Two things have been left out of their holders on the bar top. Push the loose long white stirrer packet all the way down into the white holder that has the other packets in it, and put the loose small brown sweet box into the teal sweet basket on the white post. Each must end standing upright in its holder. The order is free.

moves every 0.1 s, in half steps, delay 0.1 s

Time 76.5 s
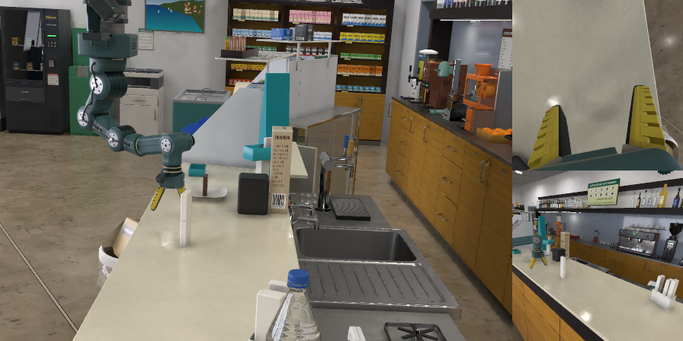C514 R435659754500600499400500507092e382608807

hold
R500496500
R500482500e500482500
R500466500e500464500
R500454500e500456500
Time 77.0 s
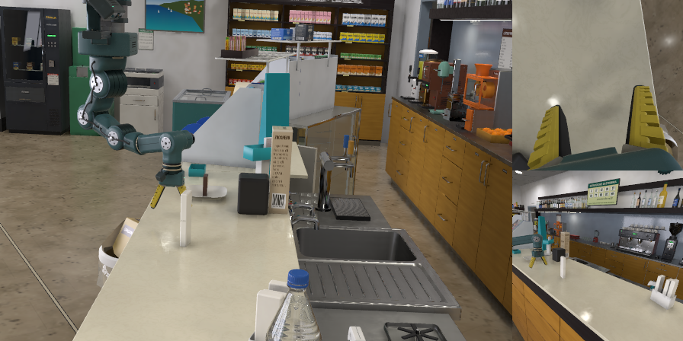C514 R435656754500600499400500507092e382607807

R500450500e500456500
R500450500e502456499
R500456500e500458500
R500462500e500460500
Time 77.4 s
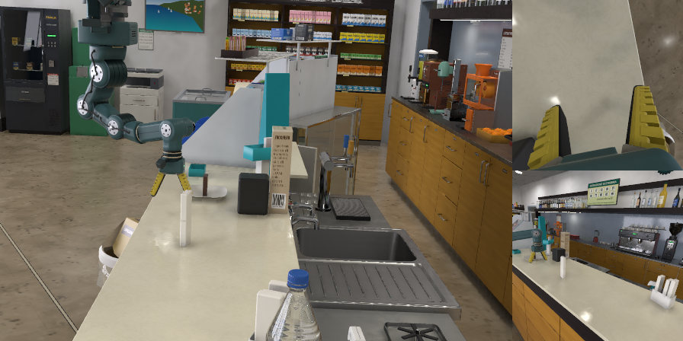C514 R435645754500600499400500507092e382597807

R500464500e500462500
R500474500e500466500
Re500480500
hold
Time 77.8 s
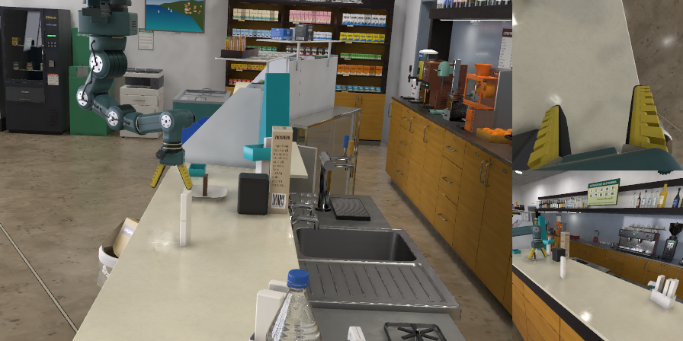C514 R435638754500600499400500507092e382589807

hold
hold
hold
R510498517501502497497
R523498535502506496491
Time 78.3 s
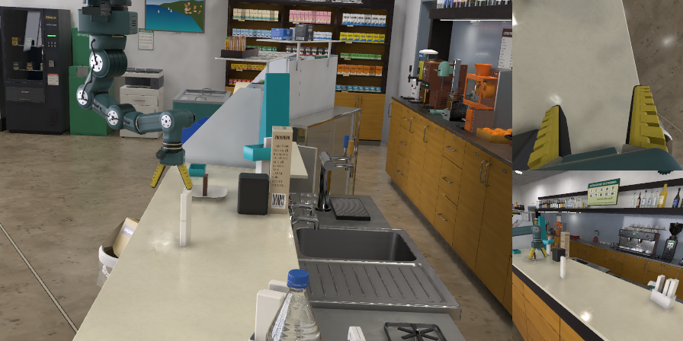C514 R435639754500600499400500507092e382588807

R536498556506510494500
R545496571507512491492
R549496582508512490500
R554496586510514489491
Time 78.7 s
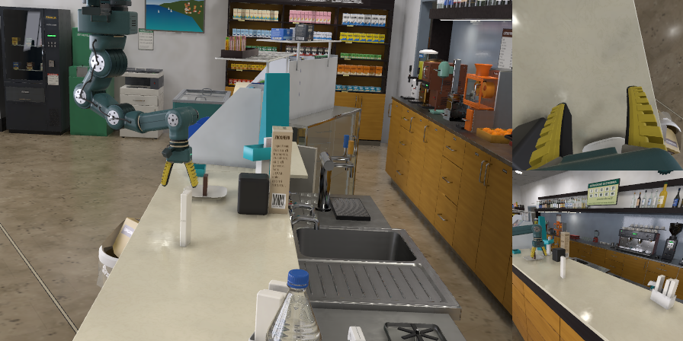C514 R442638766504600502401504513077e380588810

R555496588511516491500
R556496590512514493491
R556496590515514493500
R556496590515514493494
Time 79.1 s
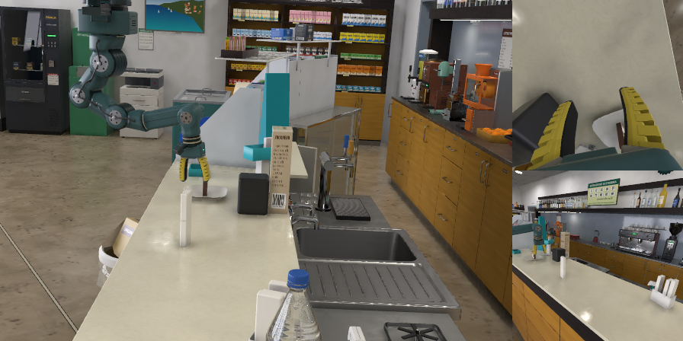C514 R454637785511599508403509524063e380588813

R556496590516514495500
R556496590517514497496
R557494587518514499500
R554496586519514500497
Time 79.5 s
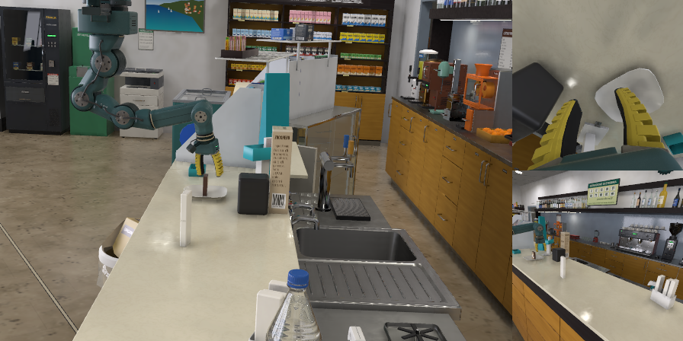C514 R466636805515597517407508536054e385588815

R551494581517512501500
R545496571514510501500
R536496553512508500500
R522498536508504502500
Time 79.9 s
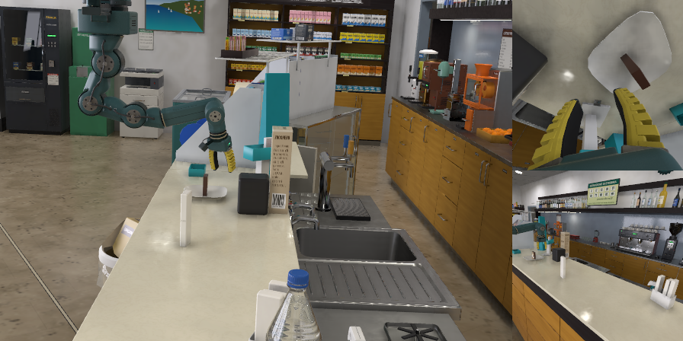C514 R476636822516595527411502545052e393587817

R511498519504502500500
R505500504502502499497
hold
hold
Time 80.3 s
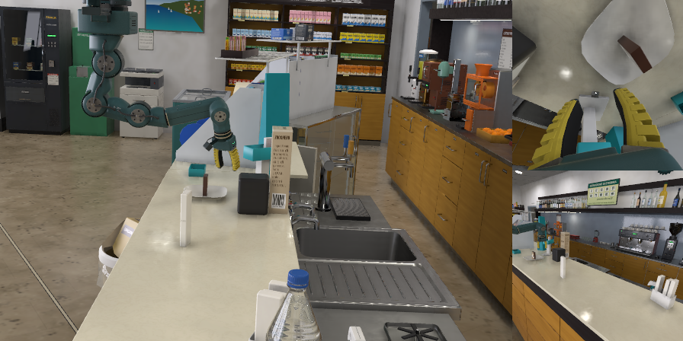C514 R479635827516594530412500547051e396587818

hold
hold
B502500503
B509500513
B519500528
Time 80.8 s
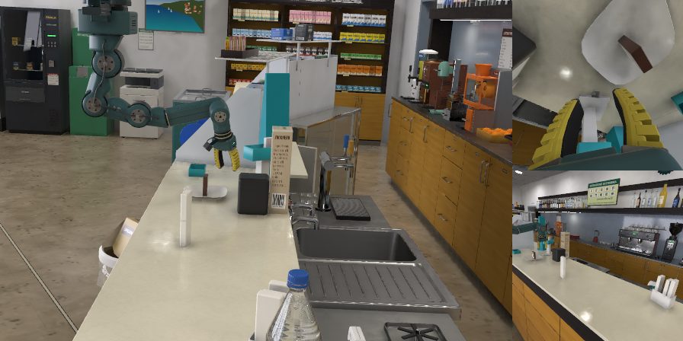C514 R479635827516594530411500546050e396587818

B530500543
B538499554
B545497563
B549494569
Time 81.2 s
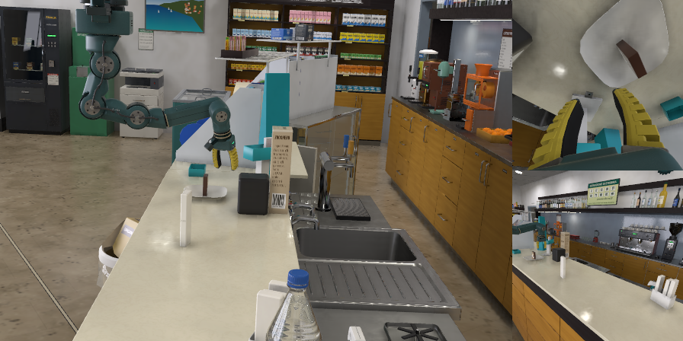C514 R477635829512594532406500534050e395587810

B551491572
B550489572
B546487569
B540486562
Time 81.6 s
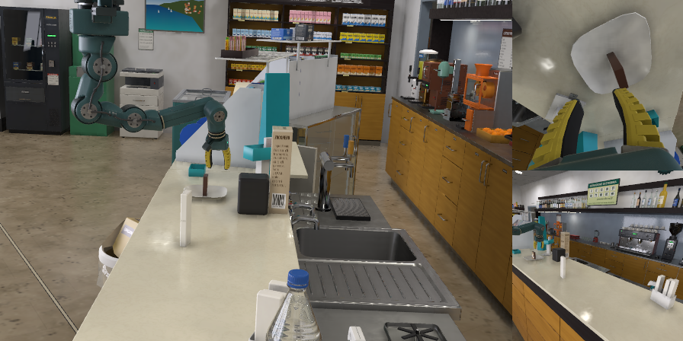C514 R469635829504594533401500513050e394587793

B533487552
B526488540
B517491527
B507496513
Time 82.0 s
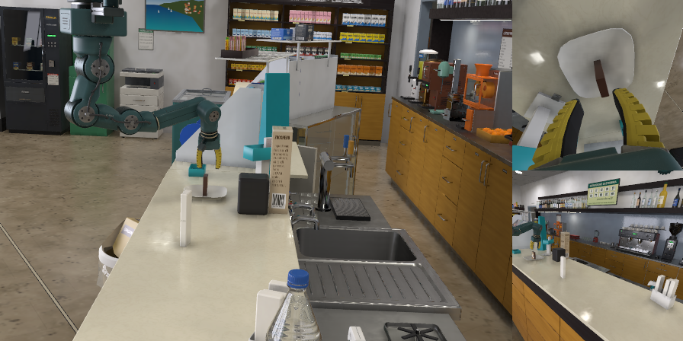C514 R460635828499594534400500498050e391587781

hold
hold
hold
hold
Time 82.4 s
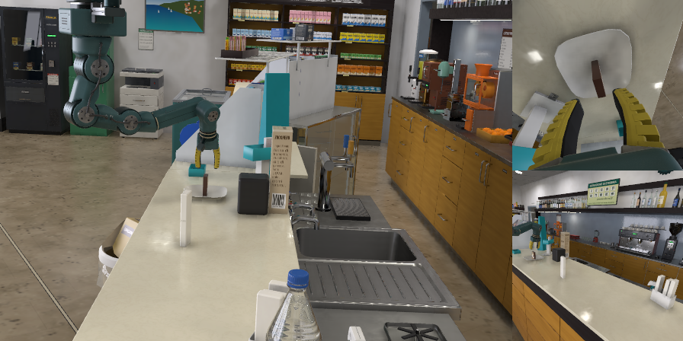C514 R459635829499594534400500497050e391587779

R497518502500502500500
R492536507500504500500
R491550508500504500500
R495552510
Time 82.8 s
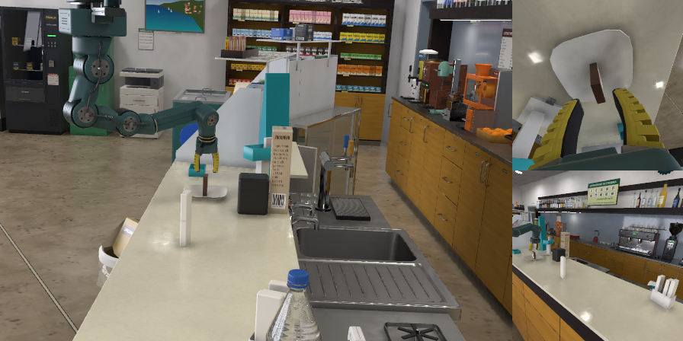C514 R458641830499594534400500499050e390588779

R496548509500502500500
R500534507
R501518502
hold
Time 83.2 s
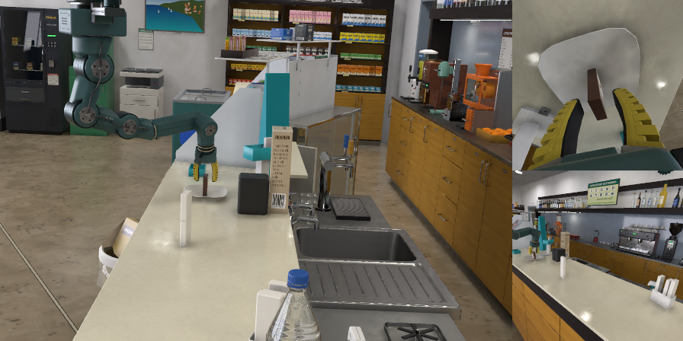C514 R458650831500594534400500500050e390591780

R500500500
R500500500502500499460
R500500500500500500460
R500500500500500500460
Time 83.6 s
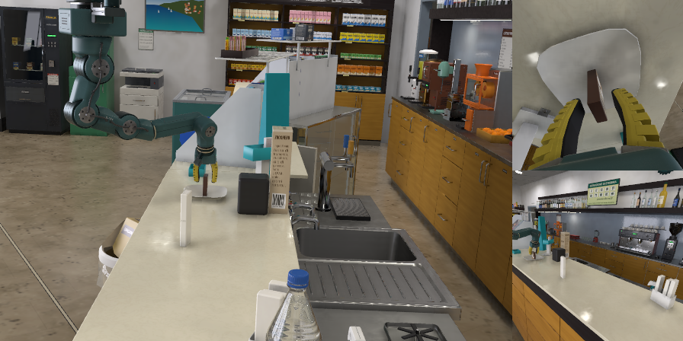C514 R458650831500594534400500500042e390591779

R500500500500500500463
R500500500
hold
hold
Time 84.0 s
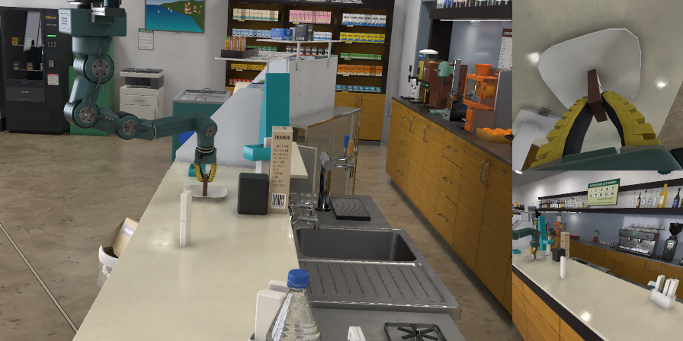C514 R458650831500594534400500500013e390591779

hold
hold
R500482500
R500460500
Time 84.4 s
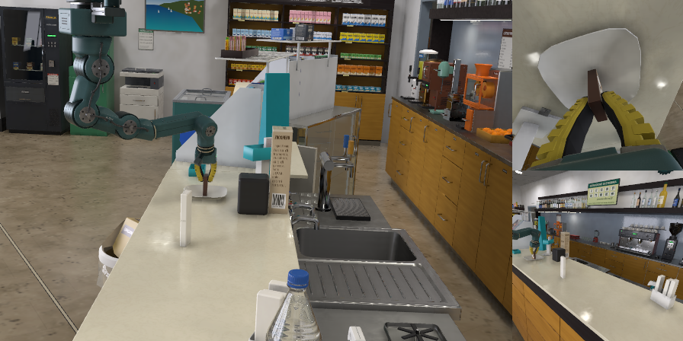C514 R458649831500594534400500500013e390591780

R509434504500504500500
R516420507500510500500
R531406512500516500500
R537404515498522501500
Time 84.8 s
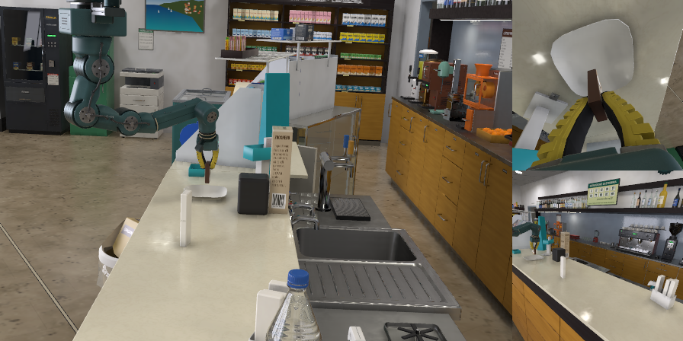C514 R460634832502594534400501505012e391588780

R545402517500526500500
R545404517500528500500
R551408518500530500500
R556416523500532500500
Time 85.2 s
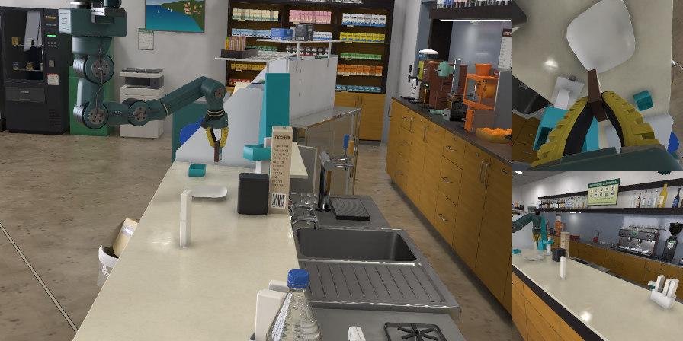C514 R470613836509594533403500525012e398580786

R560438522500536500500
R563456523500538500500
R561474524500538500500
R562482526501536497500
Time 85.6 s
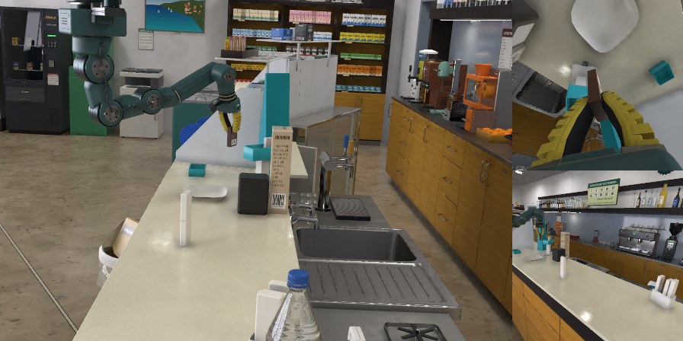C514 R483601841516594529413499550012e408570793

R561490524501536497500
R561494524501538497500
R557498522501536497500
R551500518501530497500
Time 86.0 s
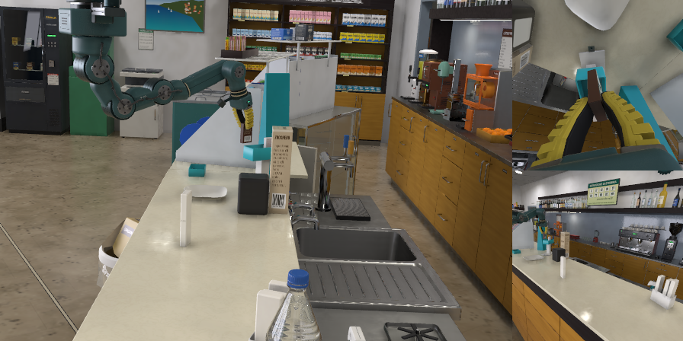C514 R496599846524594524431500572012e416562800

R539500514502522499500
R527500510500516500500
R514502503499508498500
R504502502
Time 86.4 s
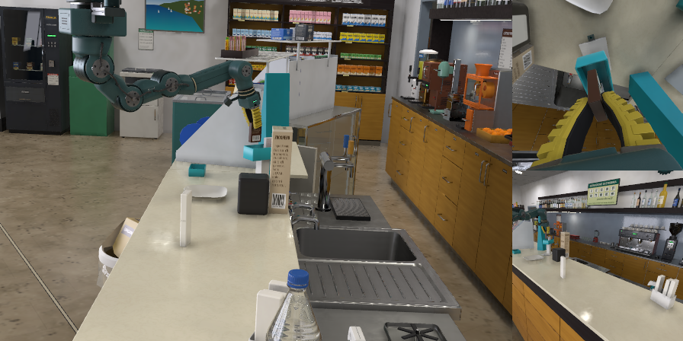C514 R504598849527594520443500582012e422556805

hold
hold
R506520506500498500500
R511538510
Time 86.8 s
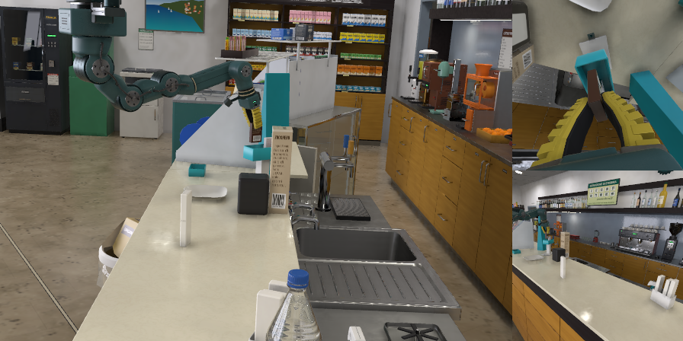C514 R504599849528594520443500582012e421556805

R509550507503498501500
R505552504
R503548501
R501532502
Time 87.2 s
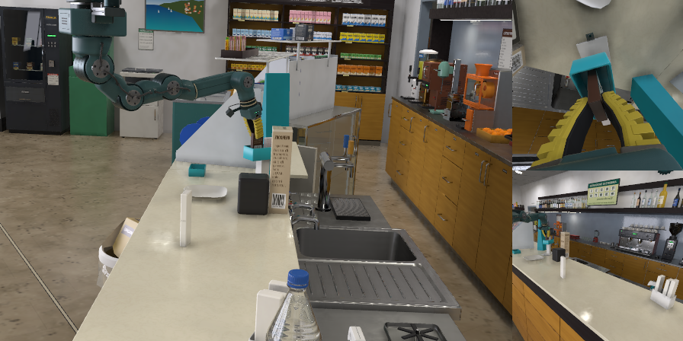C514 R506610851527594521442499581012e423559806

R500524500
R500520500
R500510500
hold
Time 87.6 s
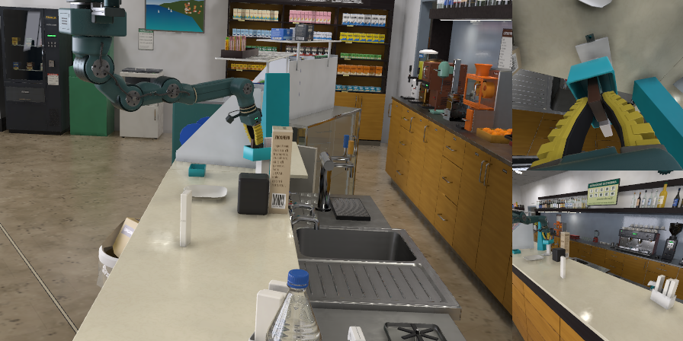C514 R506615851528594521442499581013e423561806

hold
hold
R500502500500500500528
hold
hold
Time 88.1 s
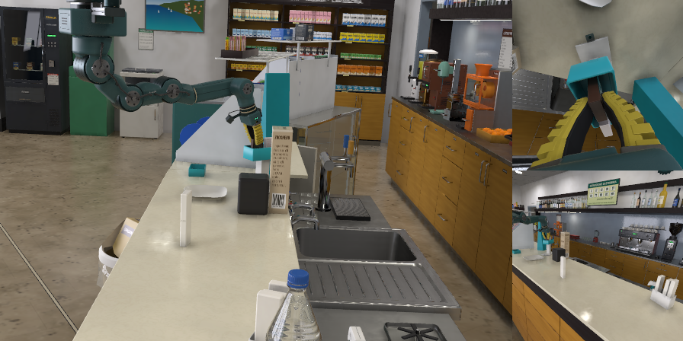C514 R506615851528594521442499581013e423561806

R500500500
hold
hold
R500496500
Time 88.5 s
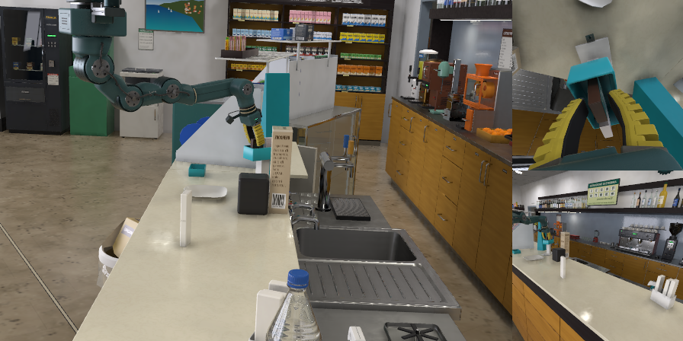C514 R506615851528594521442499581035e423562806

R496480498
R491462496500500500508
R476454498501508502500
R454460502502516503512
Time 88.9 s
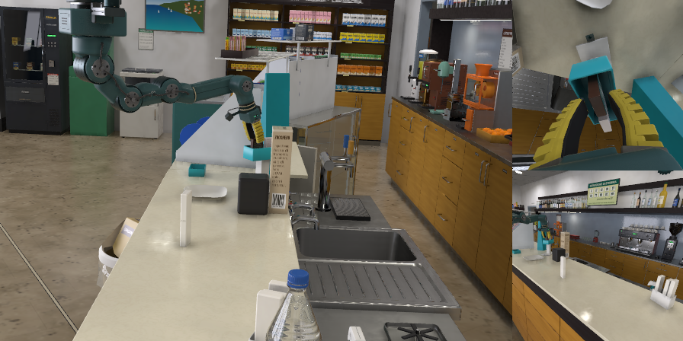C514 R505611850528594521442499581040e422561805

R434482507505524504500
R421506512506532506508
R416518516507536508500
R416518516509538507507
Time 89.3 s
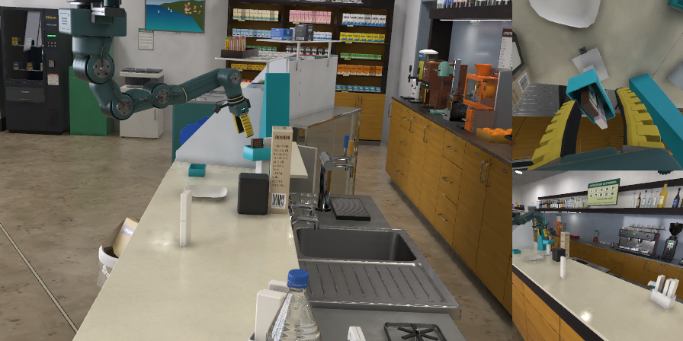C514 R492606851529594519457495590061e412568803

R415518514509536507500
R416518516508536505504
R416518516508536505500
R416520516509536504500
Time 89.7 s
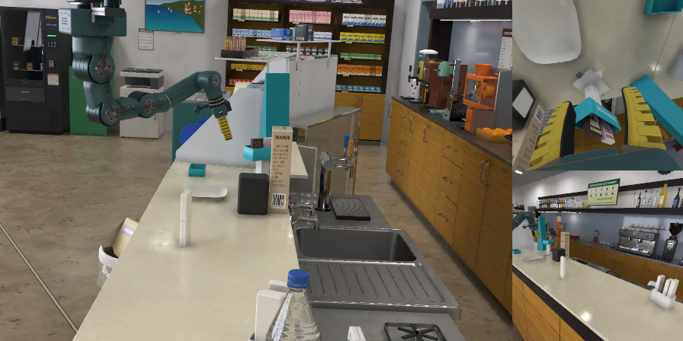C514 R474610854531594517483487598073e399576800

R422516514509534504500
R431514513508530505503
R448510510507522503500
R464508506504514502500
